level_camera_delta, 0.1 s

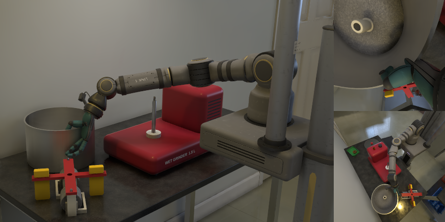R -302 609 1435, -80 22 -55, 32 94 -8, 38, tips 30 37 68, 18 85 106, 4 90 105. Base. Camera 731, 1 33 94, 100 -4 0

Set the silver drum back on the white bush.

R502504497512500508501t500500500i500502499m500500500 B500500500
